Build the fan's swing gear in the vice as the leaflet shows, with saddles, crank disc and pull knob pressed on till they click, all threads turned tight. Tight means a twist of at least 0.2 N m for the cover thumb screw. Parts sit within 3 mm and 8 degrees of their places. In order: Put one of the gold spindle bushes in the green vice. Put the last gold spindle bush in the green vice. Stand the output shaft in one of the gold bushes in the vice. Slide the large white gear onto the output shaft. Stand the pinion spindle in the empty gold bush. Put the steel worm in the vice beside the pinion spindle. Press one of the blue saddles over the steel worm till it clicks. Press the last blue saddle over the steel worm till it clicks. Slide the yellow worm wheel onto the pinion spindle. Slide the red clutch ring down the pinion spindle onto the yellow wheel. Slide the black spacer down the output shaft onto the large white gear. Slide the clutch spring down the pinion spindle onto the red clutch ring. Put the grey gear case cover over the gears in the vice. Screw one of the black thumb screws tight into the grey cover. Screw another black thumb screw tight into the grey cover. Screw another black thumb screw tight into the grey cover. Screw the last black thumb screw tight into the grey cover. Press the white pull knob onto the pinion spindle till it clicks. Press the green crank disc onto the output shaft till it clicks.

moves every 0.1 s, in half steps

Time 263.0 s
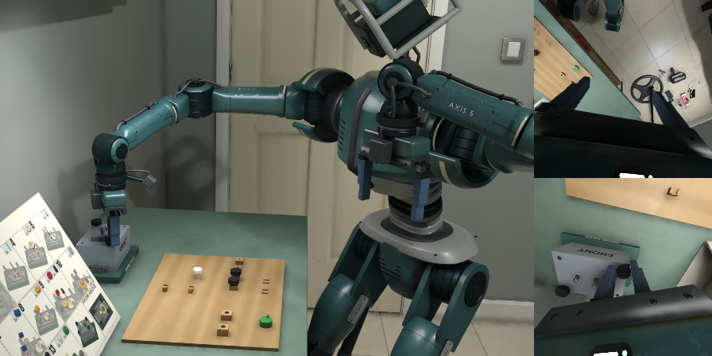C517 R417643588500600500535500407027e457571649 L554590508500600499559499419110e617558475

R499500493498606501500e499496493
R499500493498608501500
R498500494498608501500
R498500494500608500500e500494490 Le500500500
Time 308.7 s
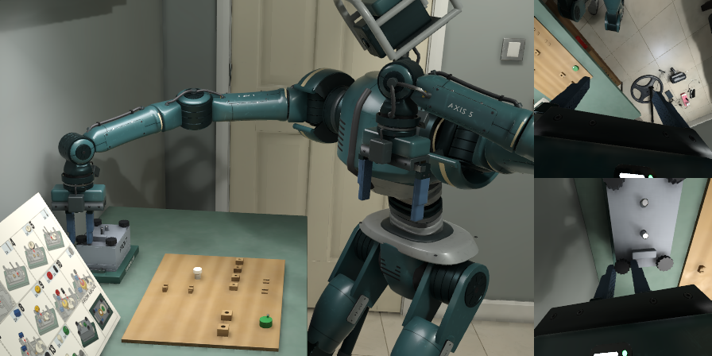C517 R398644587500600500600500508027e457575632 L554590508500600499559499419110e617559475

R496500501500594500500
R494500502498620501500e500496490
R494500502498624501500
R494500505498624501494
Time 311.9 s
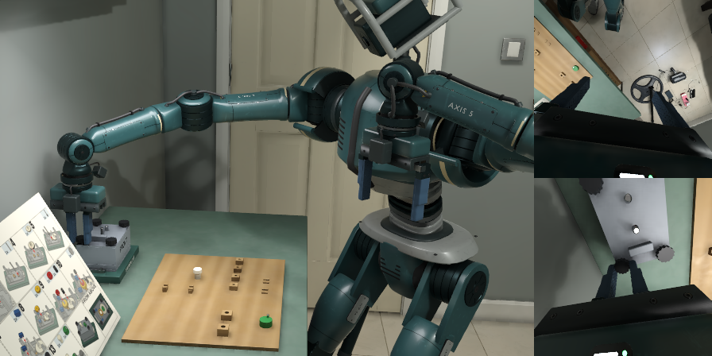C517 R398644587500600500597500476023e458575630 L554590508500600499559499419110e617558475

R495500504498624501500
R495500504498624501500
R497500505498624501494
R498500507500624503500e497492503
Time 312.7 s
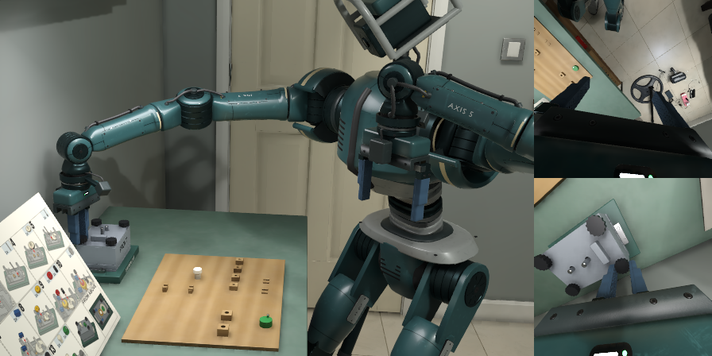C517 R397644589500600500458500409022e457574631 L554590508500600499559499419110e617559475

R500500503500530500500
hold
hold
R499500498500450500510e502494499
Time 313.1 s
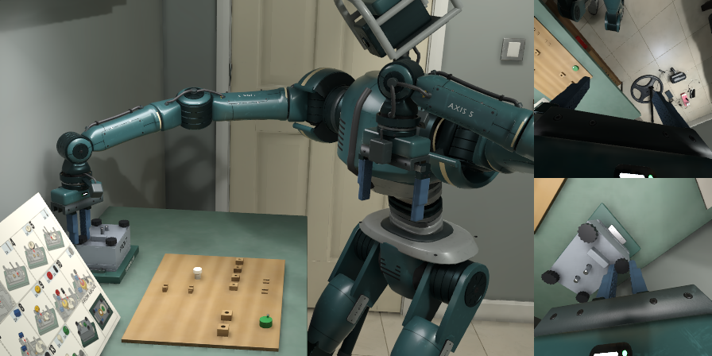C517 R397644589500600500447500415022e457574631 L554590508500600499559499419110e617559475

R497500497500400500505
R498498494502376499500
R501500492502376499500
R504500492502376499500
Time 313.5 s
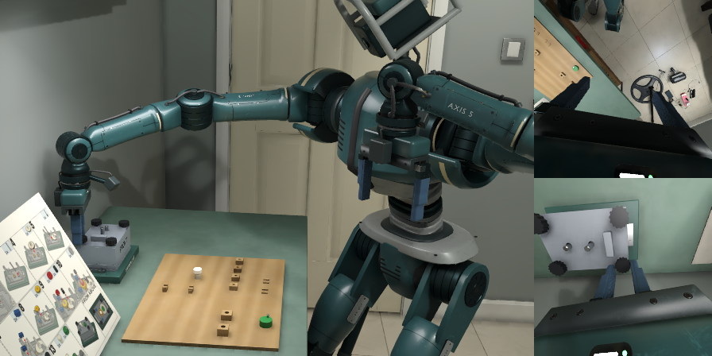C517 R397644589500600500511500401027e458575630 L554590508500600499559499419110e617559475

R503502495502376499500e499498496
R505500496502376499500
R503500495502376499500
R506500498500376497500
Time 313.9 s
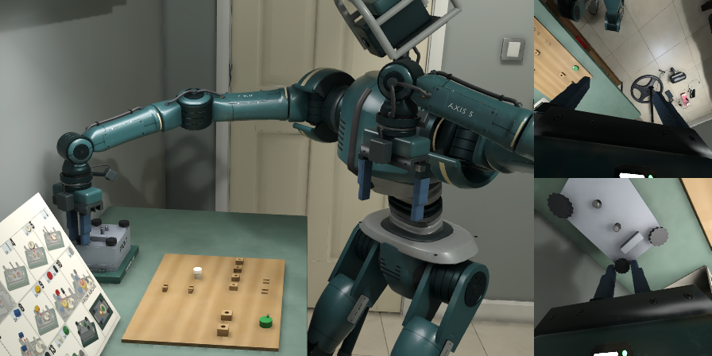C517 R398644587500600500590500456027e458575630 L554590508500600499559499419110e617559475

R506500498500384497500
R504500499500426500500
R503500500500472500500
hold
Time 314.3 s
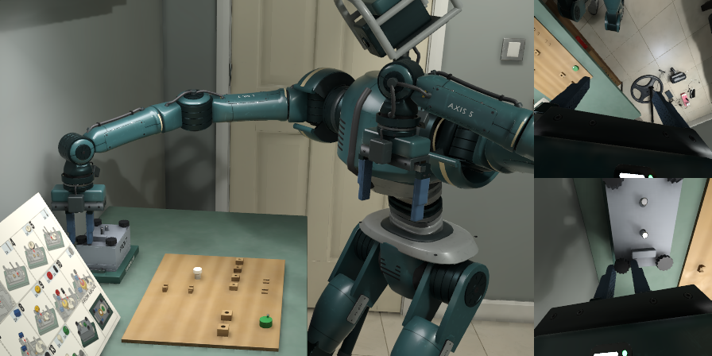C517 R399644587500600500599500510027e457575632 L554590508500600499559499419110e617559475

R500500500500500500500
R499500498500508500491e501494494
R497500500500550500500e501496492
R494498499500596500500
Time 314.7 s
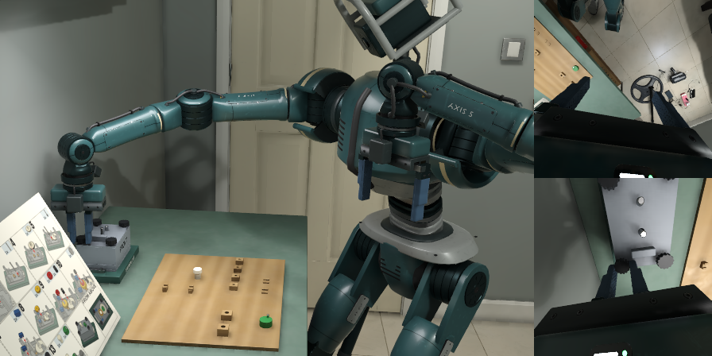C517 R398644587500600500600500496023e458575631 L554590508500600499559499419110e617559475

R494500502498618501500
R495500504500622503500e499494496
R494500505500624503494
R495500507500624500500
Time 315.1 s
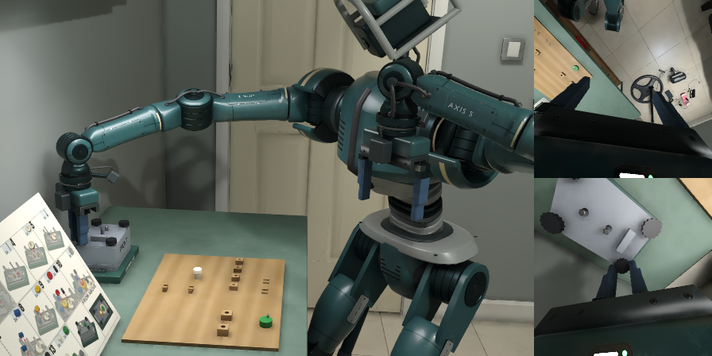C517 R397644588500600500562500421022e458575630 L554590508500600499559499419110e617559475

R498500507498624501500
R498500507500624503500
R501500507500624503500e496490508
R501500507498616501500
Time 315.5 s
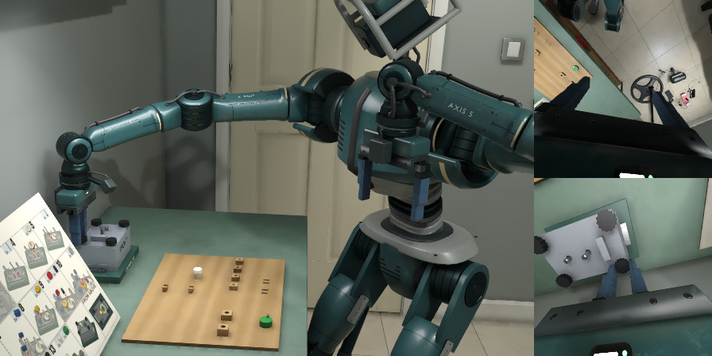C517 R397644589500600500478500403022e458574631 L554590508500600499559499419110e617559475

R501500504500574500500
R500500503500530500500
hold
hold
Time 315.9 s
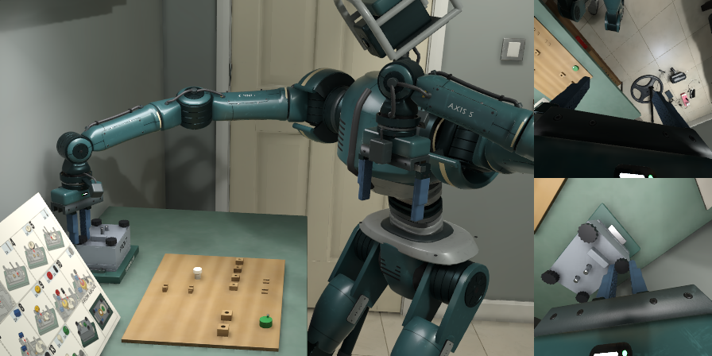C517 R397644589500600500447500415022e457574631 L554590508500600499559499419110e617559475

R499500498500450500510
R497500497500400500505
R498500494502378499500e502502490
R501500492502376499500
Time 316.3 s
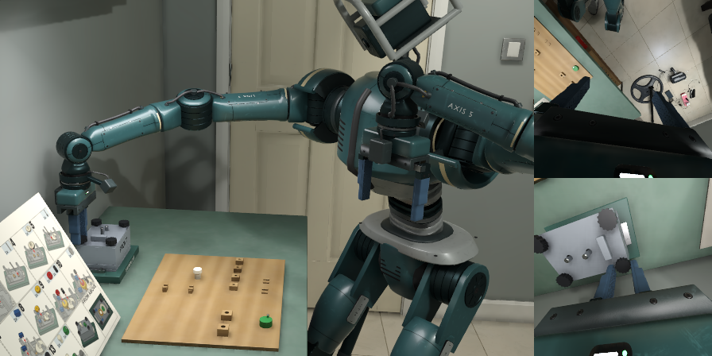C517 R397644589500600500500500400027e458575630 L554590508500600499559499419110e617559475

R501498492502376499500
R503498495502376499500e500496497
R505502496502376499500
R506500495502376499500
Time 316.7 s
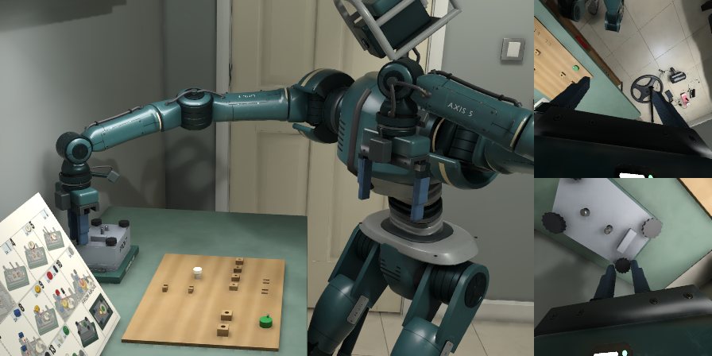C517 R397644588500600500570500429027e458574630 L554590508500600499559499419110e617559475

R507502497500376497500
R506500498500384497500
R503500500500426500500
R500500500500472500500
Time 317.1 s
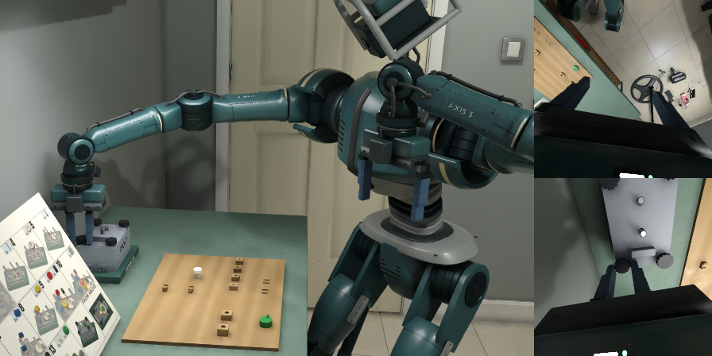C517 R398644587500600500600500508027e457575631 L554590508500600499559499419110e617559475

R500500500500496500500
hold
hold
R496500501500550500491e502496493
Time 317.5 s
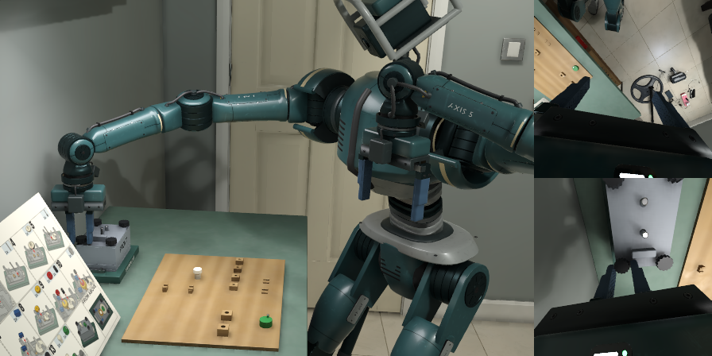C517 R399644587500600500600500510027e457575631 L554590508500600499559499419110e617559475

R494500502498600501500
R494498502500622503500
R494498502500622503500e501498494
R495498504498624501500
